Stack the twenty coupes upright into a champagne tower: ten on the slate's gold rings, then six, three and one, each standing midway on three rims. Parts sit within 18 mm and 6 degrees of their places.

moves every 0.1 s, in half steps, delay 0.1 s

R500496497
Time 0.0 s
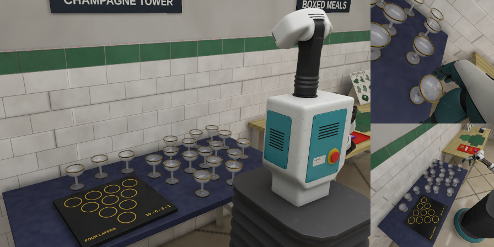C519 R625658646500600500450500587096t515488623i521606624m504606625r487607622l472604602e659631551

R499484507
R501468524
R500450541
R499436556
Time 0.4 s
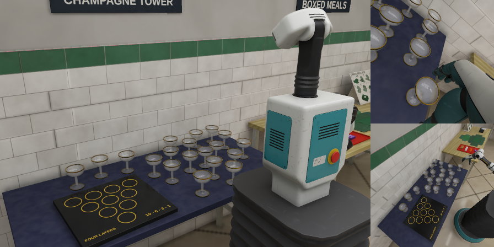C519 R626653651500600500450500587096t515488623i521606624m504606625r487607622l472604602e655628556

R501430560
R502434555
R502452535
R502474514
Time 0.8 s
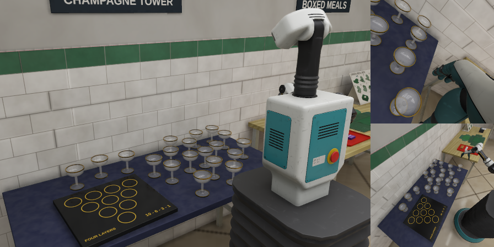C519 R626640663500600499450500587096t515488623i521606624m504606625r487607622l472604602e643619568

hold
hold
hold
hold
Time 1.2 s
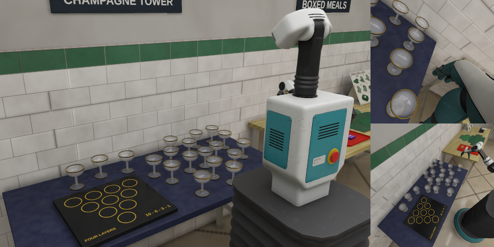C519 R626640663500600500450500587096t515488623i521606624m504606625r487607622l472604602e643618568

hold
R497494495
hold
hold
R498494496
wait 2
R500502497e503506500
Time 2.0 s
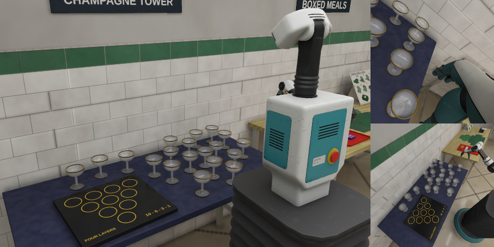C519 R626639663500600500450500587096t515488623i521606624m504606625r487607622l472604602e643619568

R500516497e504520501
R500534497e504538501
R500546497e506548502
R500554497e507552501
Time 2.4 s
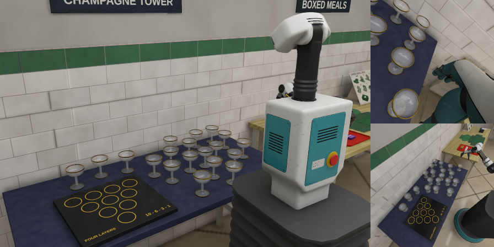C519 R626645663500600500450500587096t515488623i521606624m504606625r487607622l472604602e644626568

R500548497e507548501
R498538496e506544502
R498532496e506542505
R498536496e506544505
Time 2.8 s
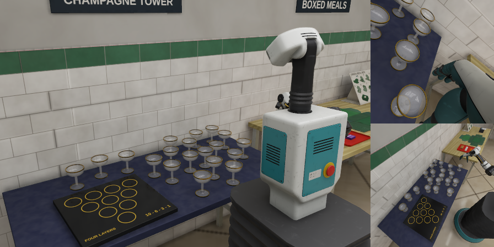C519 R626656663500600500450500587096t515488623i521606624m504606625r487607622l472604602e645636568

R500536497e506544505
R500532497e509542505
R501528496e509540505
R501520496e509538508
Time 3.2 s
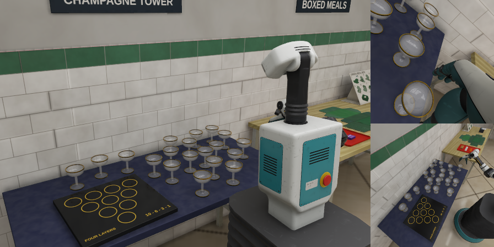C519 R626665663500600500450500587096t515488623i521606624m504606625r487607622l472604602e647646568

R500502497
hold
hold
hold
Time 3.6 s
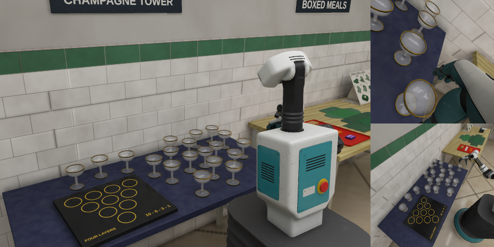C519 R626666663500600500450500587096t515488623i521606624m504606625r487607622l472604602e648649569

hold
R495512506
R490526515
R487540520
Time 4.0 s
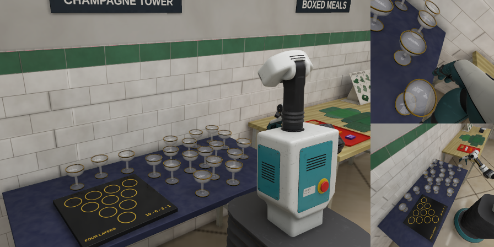C519 R626668664500600500450500587096t515488623i521606624m504606625r487607622l472604602e645649570

R487548520
R491548511
R499540502503500500500
R501528496
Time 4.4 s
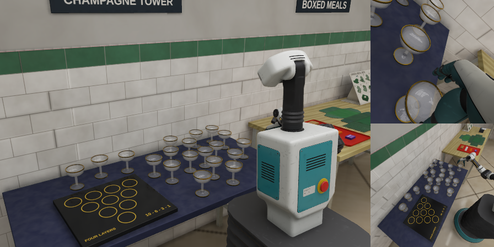C519 R623678668500600500450500587096t515488623i521606624m504606625r487607622l472604602e641651570

R501518496t500505501i500495501m500494500r500494500l500496502
R498508496t500512501i500488501m500488500r500488500l500491505
R498504496i500487501m500488500r500488500
Rt500506500i500495500m500495500r500495500
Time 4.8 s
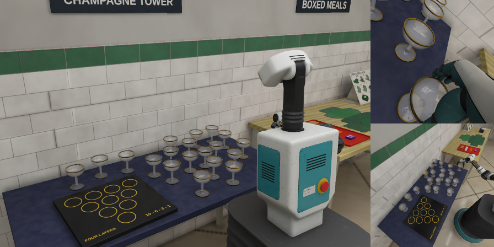C519 R624683667500600500450500587087t515496624i521597626m504598625r488598622l472599605e641652569

Rt500501500r500495500l501497501
Rt500511502i500496501m500498500r500496500l501496502
Rt501521501i500490501m500495500
Rt501528500i499486501m500492500r500498500
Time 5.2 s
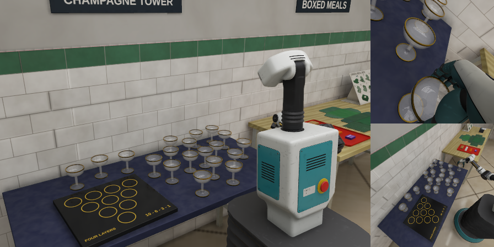C519 R624683667500600500450500587081t515499625i521594626m504596625r487592622l473593608e641652569

Rt501529499i499484501m500491500r500496500
R500494497t500527499r500495500
R500480497m501490500
R500460497t500526499m501491500
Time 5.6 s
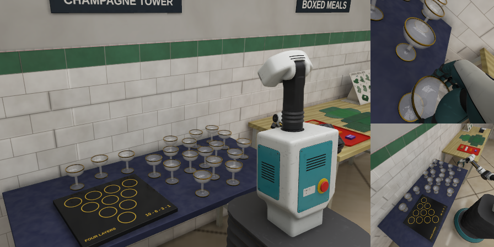C519 R624683667500600500450500587078t516501625i521594626m504595625r487592621l473592608e641652569

R498438499t500525499i499486500
R496422499
R489404501500496500500t499524499r501496500
R483394505498494499500i499487501m500492500
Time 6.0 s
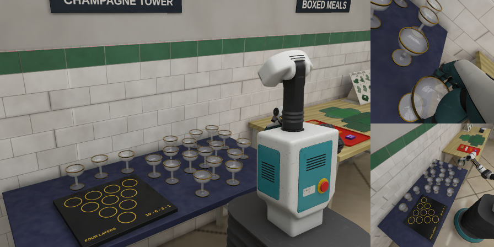C519 R623669668500600500450500587078t516501625i521593625m504595625r487591621l473592608e640646573

R483400505t499522500i500488501
R485416503500496500500t499521500i500489501m500493500
R493452499t499519500
R497480497
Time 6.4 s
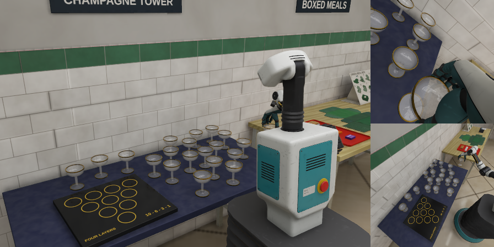C519 R620650669500600500447500585078t515501625i522593626m504595625r487591621l473592608e634637579

R500496497
Ri499490501m501494500
hold
B500500504
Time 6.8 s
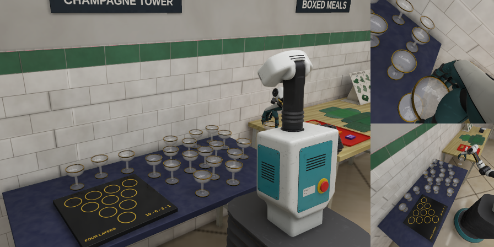C519 R620650669500600500447500585078t515501625i522593626m504595625r487591621l473592608e634637579

B499501511
B497501518
B496501526
B496502534
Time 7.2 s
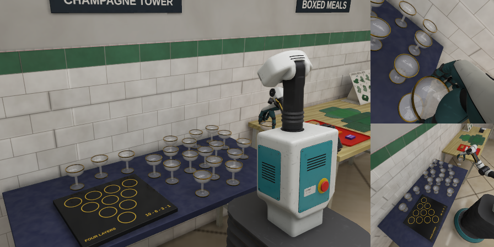C519 R612650670500600500444500583078t515501625i521593626m504595625r487591621l473592608e629637580

B495503540
B494503546
B493503554
B493503560
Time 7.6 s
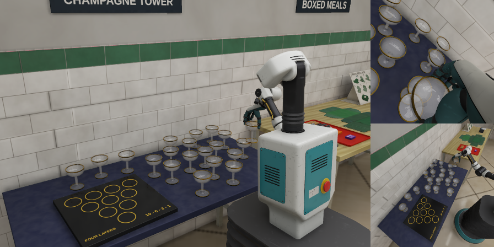C519 R587650669500600500434500575078t515501625i521593626m504595625r487591621l473592608e614637582

B492503565
B491504569
B490504573
B490504577
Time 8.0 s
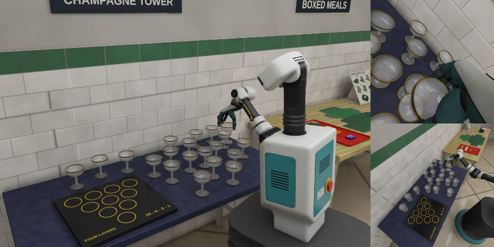C519 R549650661500600500420500560078t515501625i521593626m504595625r487591621l473592608e591637581

B490504579
B490504583
B489504584
B489505583
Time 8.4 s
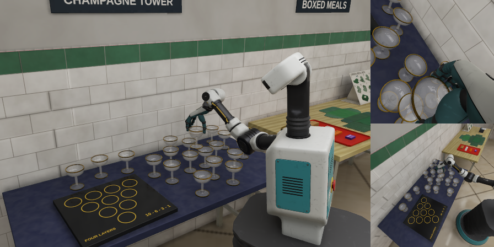C519 R505650642500600500408500539078t515501625i521593626m504595625r487591621l473592608e565637574

B489505583
B490504584
B490504581
B490504581
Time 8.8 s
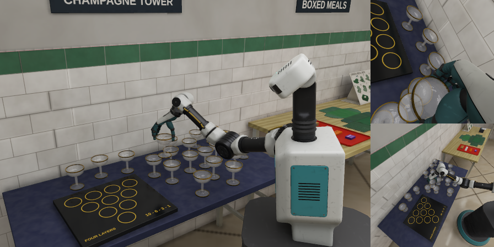C519 R466650611500600500401500515078t515501625i521593626m504595625r487591621l473592608e541637561

B490504577
B490504573
B491504569
B492504564
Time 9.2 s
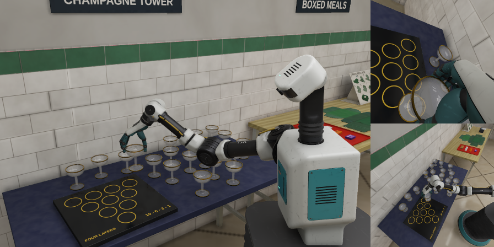C519 R439650575500600500400500492078t515501625i521593626m504595625r487591621l473592608e524637544

B493503559
B493503553
B494503547
B495502540
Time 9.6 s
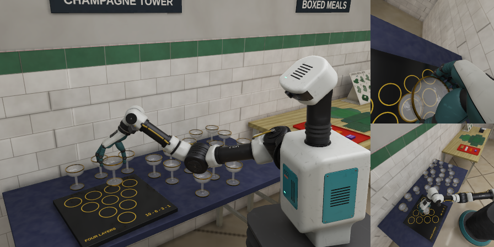C519 R423650545500600500403500475078t515501625i521593626m504595625r487591621l473592608e513637529

B496502533
B497501527
B498501519
B498501511
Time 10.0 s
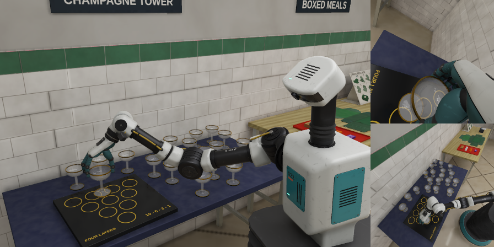C519 R417650527500600500406500466078t515501625i521593626m504595625r487591621l473592608e509637522

hold
hold
hold
hold
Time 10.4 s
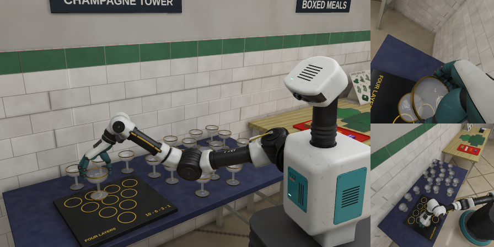C519 R417650525500600500406500465078t515501625i521593626m504595625r487591621l473592608e509637521

hold
hold
R508512509t499520500i498489500m500493500r502496500
R511534522
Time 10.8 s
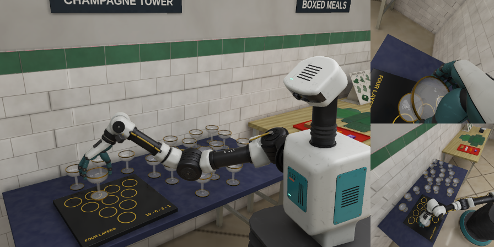C519 R417651526500600500407500465078t515501625i521593626m504595625r488591621l473592608e509638522

R514556534500502500500
R514566540
R513572538500502500500t499518500i499490501m501494500
R513570531i499491501
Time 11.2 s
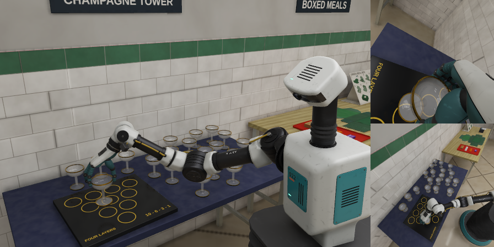C519 R419666534500600500406500466078t515501625i521593625m504595625r488591621l473592608e515643528

R511560519t499517501
R508548509r501497500
R503528503
R503516500t500513501i499493501m500496500
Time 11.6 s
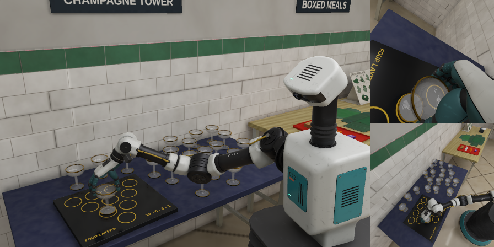C519 R420677537500600500406500466079t515500625i521593626m504595625r488591621l473592608e519647531

Rt500505500i500498500m500499500r500499500
Rt500499500i500501500m500501500r500501500l500501500
Rt500497500i500503500m500503500r500503500l500503499
Rt500495500i500505500m500505500r500505500l500505498
Rt500489498i500510499m500511500r500512500l501509496
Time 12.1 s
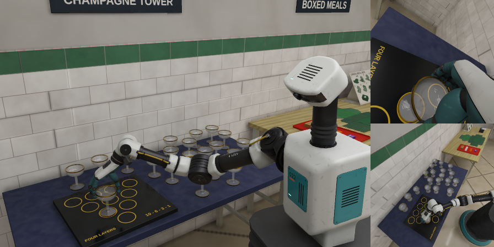C519 R420678537500600500406500466084t515497625i521596626m504597625r488593621l473593608e519647530

Rt500491498m500509500r500513500l500508496
Rt500494499i500506499l499508496
hold
hold
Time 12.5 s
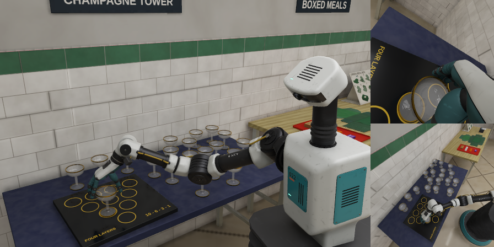C519 R420678537500600500406500466096t515487623i521605624m504606625r488607622l473602604e519647530

hold
hold
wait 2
R503484497
R503470497
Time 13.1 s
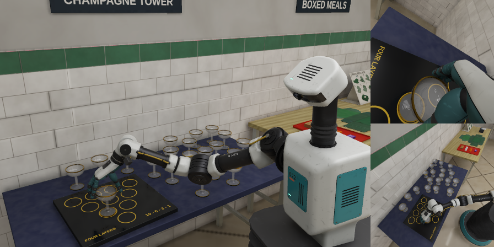C519 R420678537500600500406500466096t515488623i521605625m504607625r488607622l472605602e519647530

R506456489
R509450479500498500500
R513458462500496500500
R516470451500496500500
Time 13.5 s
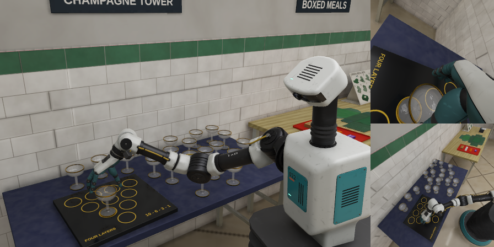C519 R421668532500600500407500465096t515488623i521605625m504607625r488607622l472605602e518646530

R513484464
hold
hold
hold
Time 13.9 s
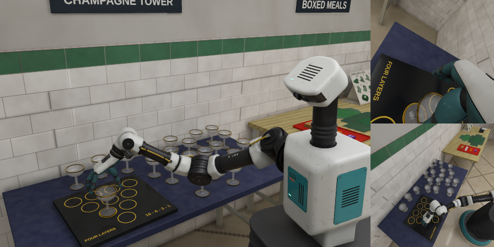C519 R423667528500600500407500464096t515488623i521605625m504607625r488607622l472605602e518648529

hold
hold
B500499498
B498497491
B496493480
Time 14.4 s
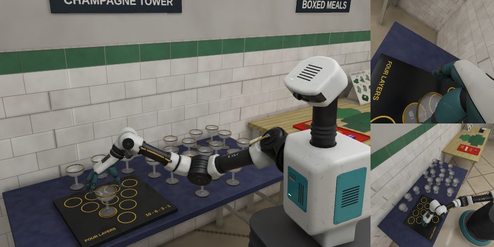C519 R423667529500600500407500464096t515488623i521605625m504607625r488607621l472605602e519648531

B494489470
B492485461
B490482452
B489480443
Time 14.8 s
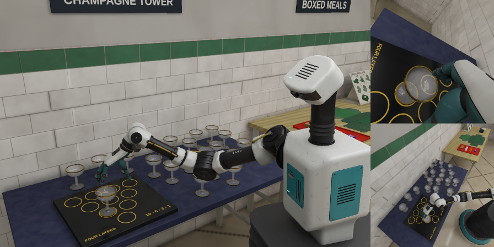C519 R432667552500600500404500474096t515488623i521605625m504607625r488607621l472605602e530648547

B487477435
B485475430
B484474426
B483473422
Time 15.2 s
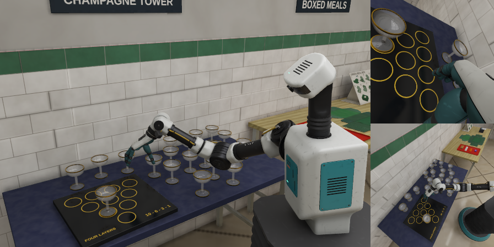C519 R458667596500600500400500493096t515488623i521605625m504607625r488607621l472605602e554648572

B483472421
B483471419
B483472420
B483472421
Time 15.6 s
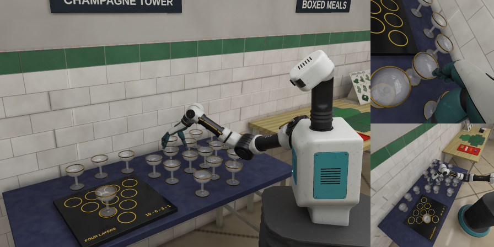C519 R500667640500600500401500517096t515488623i521605625m504607625r488607621l472605602e587648594

B484474426
B486475430
B487478436
B489480444
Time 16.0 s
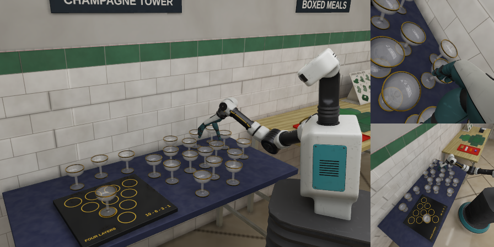C519 R547667671500600500408500538096t515488623i521605625m504607625r488607621l472605602e620648607

B490483453
B492486461
B494490471
B497493481
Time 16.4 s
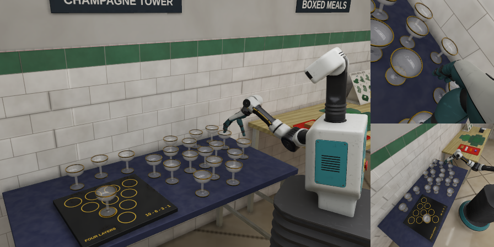C519 R578667684500600500414500550096t515488623i521605625m504607625r488607621l472605602e640648610

B499497491
hold
hold
hold
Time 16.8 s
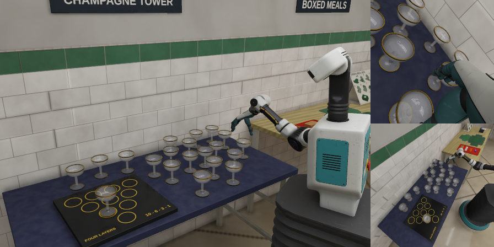C519 R584667686500600500415500552096t515488623i521605625m504607625r488607621l472605602e642648611

hold
R514518496
R521540493500502500500
R519552495
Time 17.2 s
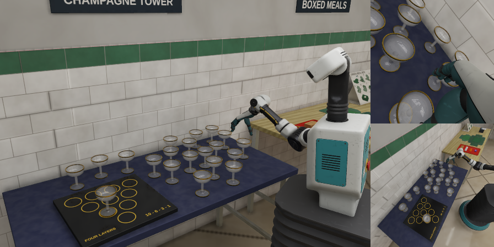C519 R585670686500600500415500553096t515488623i521605625m504607625r488607621l472605602e646650610

R512554494
R507544495
R503528497t500509501i500495501m500494500r500494500l500496502
R500512497i500488501m500488500r500488500l500491505
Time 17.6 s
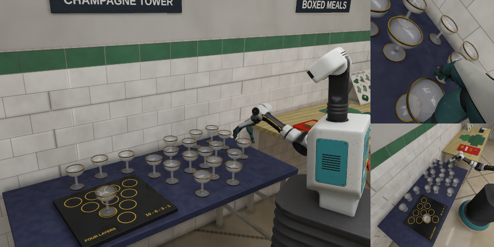C519 R588681685500600500415500553096t515488623i521605625m504607625r488607621l472604602e649653608

R501504496t500508501i500489500m500488500r500488500
Rt500506500i500493499m500495500r500495500l501494503
Rt500501500i500508499m500496500r500496500
R500496497t500515502i499497501r500496500l501497501
